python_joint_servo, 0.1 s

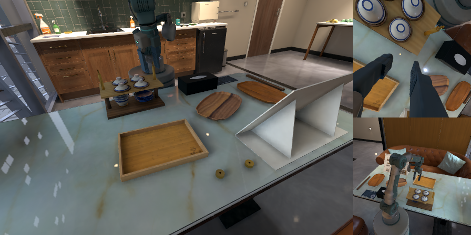R joints 37 18 100 5 76 -34, 402 -259 975, -15 21 -97, 11 97 20, 44. Torso joints 56. Base. Camera 988 -703 1187, -60 57 -56, 71 71 -3
arm.servo_j([0.653, 0.310, 1.746, 0.084, 1.332, -0.586])
arm.gripper.move(0.044)
torso.move(0.056)
base.move(0.000, 0.000, 0.000)

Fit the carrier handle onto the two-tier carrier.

arm.servo_j([0.548, 0.274, 1.838, 0.136, 1.253, -0.485])
